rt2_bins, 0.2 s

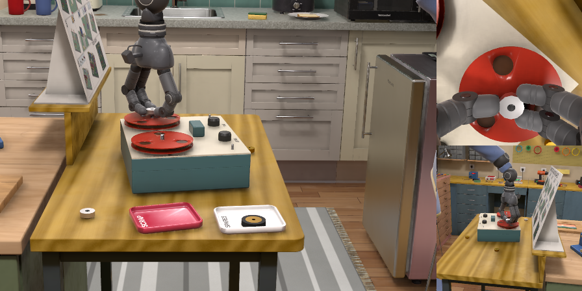R 789 -79 103, 0 0 -100, 85 -53 0, 15, tips 0 -20 158, 15 17 160, -15 17 160. Base. Camera 355 1443 512, 18 -94 -29, -98 -19 2

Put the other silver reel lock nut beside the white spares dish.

0 128 128 131 128 128 128 254 128 128 128 128 128 128 128 128 128 128 128 128
